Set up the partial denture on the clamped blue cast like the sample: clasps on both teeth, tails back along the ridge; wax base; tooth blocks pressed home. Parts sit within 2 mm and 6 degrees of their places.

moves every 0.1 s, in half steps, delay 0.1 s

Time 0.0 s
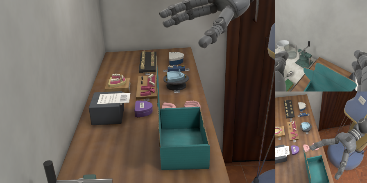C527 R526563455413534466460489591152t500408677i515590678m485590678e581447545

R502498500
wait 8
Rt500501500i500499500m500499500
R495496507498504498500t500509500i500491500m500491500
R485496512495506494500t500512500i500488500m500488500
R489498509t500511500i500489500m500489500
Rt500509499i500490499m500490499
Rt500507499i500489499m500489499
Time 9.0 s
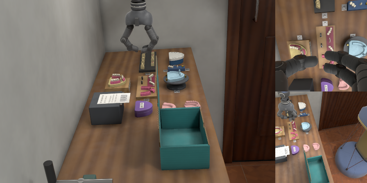C527 R494622583498600502598503481012t500482659i515516660m485516660e568504658

R509510516497508497500
R507506510497506497500
R504502505
R503500501
hold
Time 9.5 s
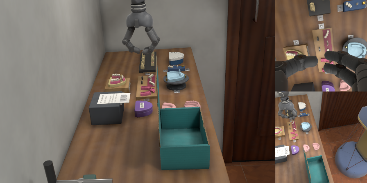C527 R495624586500600499597500476012t500482659i515516660m485516660e569507661

hold
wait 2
R496496508
R493498517502500499500
R495522516e493512498
R497550509e489522499
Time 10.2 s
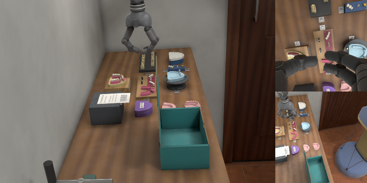C527 R494625589500600500597500476012t500482659i515516660m485516660e568507661

R498566507
R499570504e482556508
R500568506e484570516
R500560506
R501544504
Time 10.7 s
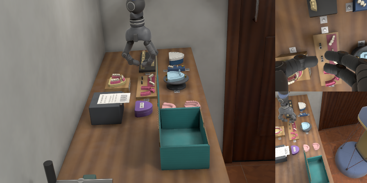C527 R493643591501600500597499476012t500482659i515516660m485516660e564520662

R502526499
R503510497
hold
R502498499
hold
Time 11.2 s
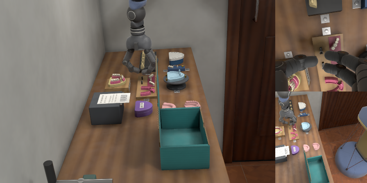C527 R492649591500600500597500476012t500482659i515516660m485516660e564522662

hold
R501506497
R503518497
R503522497
R501520497501498502500
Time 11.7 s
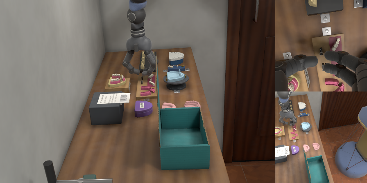C527 R493652591500600500597500476012t500482659i515516660m485516660e563524662

R502510499
R504502499
hold
hold
hold
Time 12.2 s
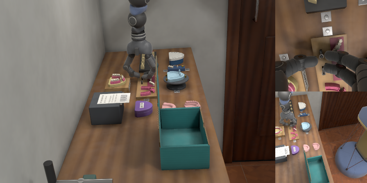C527 R492655591500600500597500477012t500482659i515516660m485516660e563525662

hold
hold
R501496497500502500500
hold
hold
R504496499
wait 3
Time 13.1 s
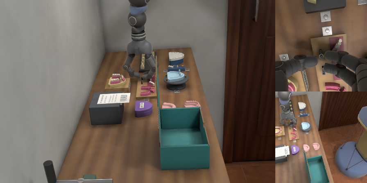C527 R493655591500600500597500476012t500482659i515516660m485516660e563525662

Rt500505500i500495500m500495500
hold
Rt500505500
Rt500504500i500495500m500495500
Rt500504500i500495500m500495500
Rt500499500i500499500m500499500
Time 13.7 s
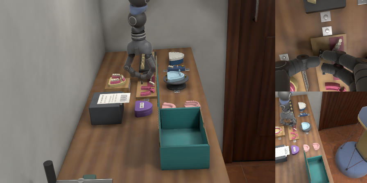C527 R493655591500600500597500476001t500487659i515511661m485509660e563525662

Rt500501498i500498498
Rt500502497i500498497m500500499
Ri500498498
Rt500504498i500496498m500498499
Rt500503499
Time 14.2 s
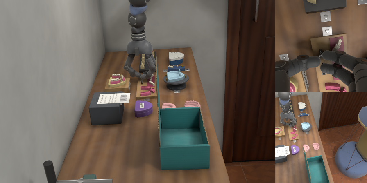C527 R493655591500600500597500476001t500487658i515512660m485509659e563525662

hold
hold
hold
hold
R501496497
hold
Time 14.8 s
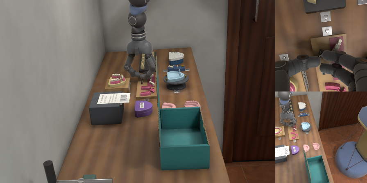C527 R493655591500600500597500476000t500487659i515512660m485508659e563525662

hold
R503494497
R504492499
R504482499
R508472498500496500500
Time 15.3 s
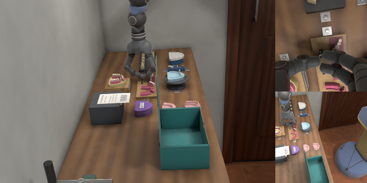C527 R493654591500600500597500476000t500487659i515512660m485508659e563525663

R521458493500486500500e509480503
R538448488500474500500e518470509
R556442480500462500500e523468514
R572446475500450500500e526472517
R579462472501444497500e522478516
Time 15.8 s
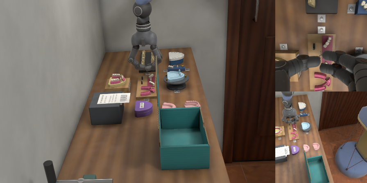C527 R502642588499600500600501499000t500487659i515512660m485508659e569516666

R581482472501440497500e517486513
R581494472499440498500e514494510
R581500472499442498500e515496514
R578504475499446498500
R572508477499454498500
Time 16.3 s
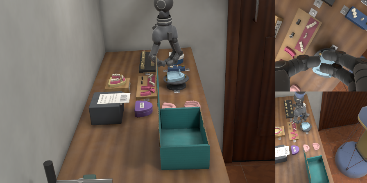C527 R524639581499600500585500552000t500487659i515512660m485508659e573513669

R555508480499468498500
R537508486499480498500
R520504491
R508498498500498500500
R502496499
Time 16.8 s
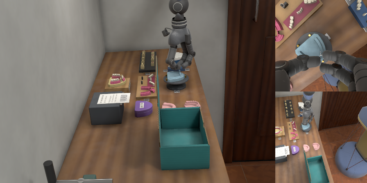C527 R534641578500600500572500569000t500487659i515512660m485508659e573514670

hold
R501498497
R502502499
R502508499498502501500
R502510499
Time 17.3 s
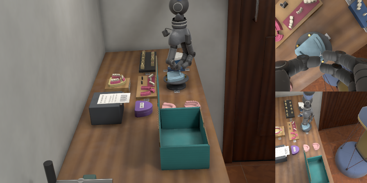C527 R534642578500600500572500569000t500487659i515512660m485508659e574515671

R502512499
R504510499
R503510497e498518507
Re498518507
R502500499
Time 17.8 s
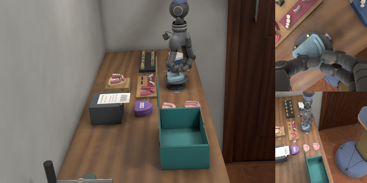C527 R534646578500600499573501569000t500487659i515512660m485508659e573517671

hold
hold
Rt500502499i500497498
Rt500501500i500499500
Rt500499500i500501500m500501500
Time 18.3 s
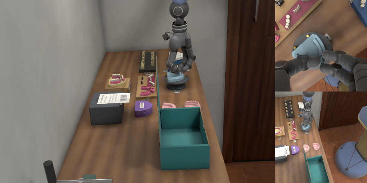C527 R534646578500600499573501569000t500487659i515512660m485508659e573518671

Rt500498500i500502500m500503500
Rt500496500i500504500m500504500
Rt500495500i500505500m500507501
Rm500506501
Ri500502500
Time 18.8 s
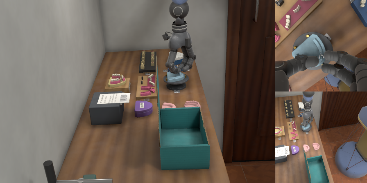C527 R534645578500600499573501569010t500482659i515516660m485514660e573518671

hold
Rm500501500
Rm500501500
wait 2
R501484497
R497472499500502500500
R479472500500516500500
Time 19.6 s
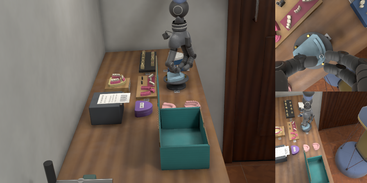C527 R534643578500600499573501568013t500481659i515517661m485516660e574517672

R458480501500532500500
R435486500501546497500
R420490500501554497500e475502474
R416492500500558500500e474502471
R416494502501558502500e474504473
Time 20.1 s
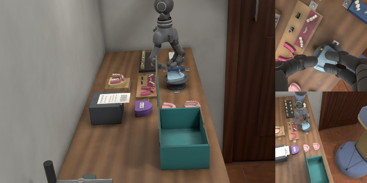C527 R518640579501600499593499537013t500481659i515517661m485516660e570517668

R419504503501558502500e472512473
R423518502501556502500
R433530501501548502500
R443538499501540502500
R460532500501528502500
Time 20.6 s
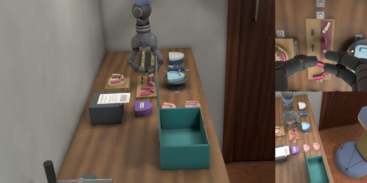C527 R496646579501600499599499484013t500481659i515517661m485516660e561522658

R477522499501518502500
R491508499501508502500
hold
hold
hold
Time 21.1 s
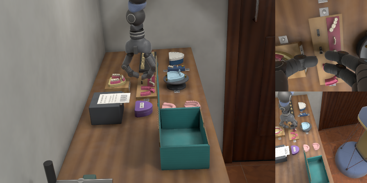C527 R492649579501600499597499476013t500481659i515517661m485516660e559524656

R501508497
R501520497
R503524497e491512492
R504518499
R502508499
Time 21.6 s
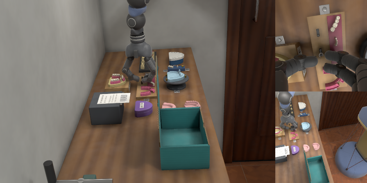C527 R492654579501600499597499476013t500481659i515517661m485516660e558526655

hold
hold
hold
R503496497502498499500
R503494497
hold
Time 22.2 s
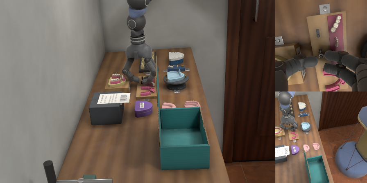C527 R492655579501600500597499477013t500481659i515517661m485516660e557526655

hold
hold
Rt500506500i500494500m500495500
hold
Rm500495500
Rt500504500i500494500m500495500
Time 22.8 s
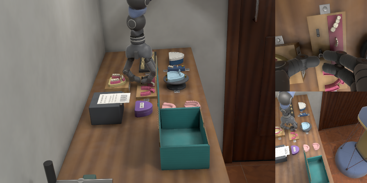C527 R492654579501600500597499477003t500487659i515512661m485512660e557526655

Rt500499499i500499499m500495500
Rt500500499i500498499m500500499
Rt500502498i500497498m500500499
Rt500503498i500497498
Rm500499499
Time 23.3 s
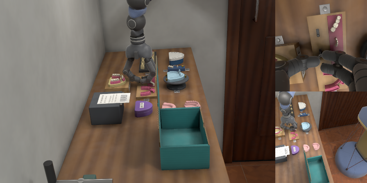C527 R492654579501600500597499477002t500486659i515511661m485510659e557526655

Rt500503498
Rm500499500
Ri500496498
hold
R502496499
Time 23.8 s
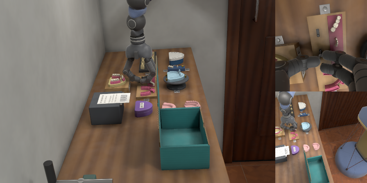C527 R492654579501600500597499477001t500487658i515511661m485509659e557526655

R502494499
R502488499500498500500
R504476499500496500500
R512466498500486500500
R523460495500470500500
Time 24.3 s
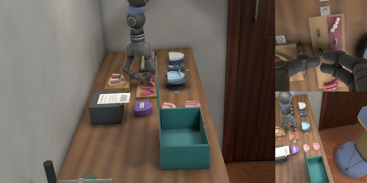C527 R493650579501600500598499482001t500487658i515511661m485509659e558524656

R535456491500454500500
R541454491500442500500e521466514
R546458492500438500500e521468512
R545466490500438500500e518474511
R542476488499436498500e513482508
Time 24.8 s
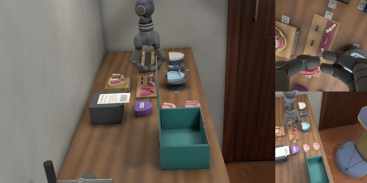C527 R503640577500600500594500533001t500487658i515511661m485509659e564515659

R541486491499436498500e511488509
R543494490500438500500e511490509
R543496490500438500500
R543494490499436498500
R543496490499436498500
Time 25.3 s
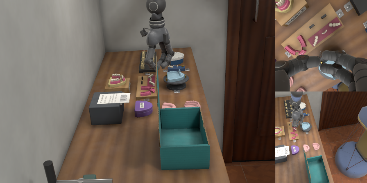C527 R515638575501600500559500581001t500487658i515511661m485509659e567511661

R543498490500438500500e507512515
R543498490500438500500e507522521
R543500490502438499500
R545502490504440501500
R544504488506444500500
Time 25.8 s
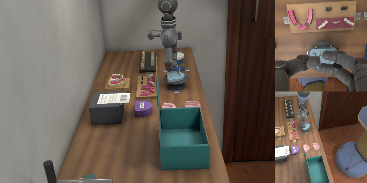C527 R526639574500600501504499600001t500487658i515511661m485509659e568513663

R545506490508450499500
R539506490508458499500
R529504493507470502500
R520502496504482501500e494494487
hold
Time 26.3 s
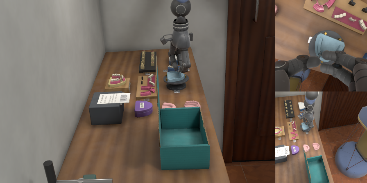C527 R534641572498600507470492595001t500487658i515511661m485509659e566510659

hold
hold
R501496497504500494500
R501496497507498489500t500502500i500495497
R499496496510496486500
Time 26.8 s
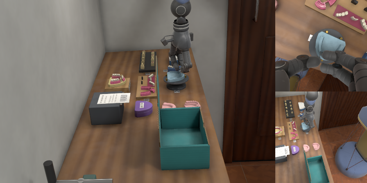C527 R535641572501600509469491595001t500487658i515511661m485509659e565509657

R499498496512496484500
R501498496512498484500
R501498497510498484500
R499498498508498485500
R502498499508496487500t500503498i500497499
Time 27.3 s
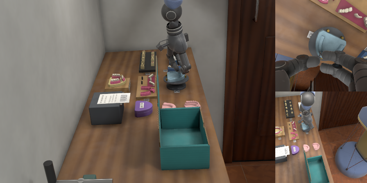C527 R534641572515597519465487593001t500486660i515510660m485509659e558508646

hold
R501496497
hold
hold
R502498499499504498500
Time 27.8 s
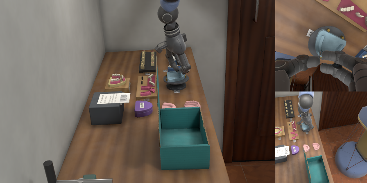C527 R534641572518596522463486592001t500486659i515510660m485509659e556507642

R502498499496506495500
R502498499494506496500
R502498499494506496500
R502498499494508496500
R502500499494508496500
